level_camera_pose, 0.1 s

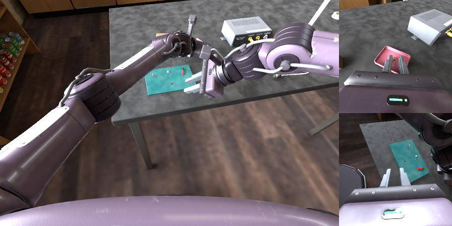R 64 409 373, -60 73 32, 15 -28 95, 24. L 128 464 669, 42 51 75, 87 0 -49, 17. Camera 483, 0 84 55, 100 0 0
R516602343440573532515472595024 L532616417542551575587500451017

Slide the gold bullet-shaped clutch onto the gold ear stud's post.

L532612417542551575587500451017
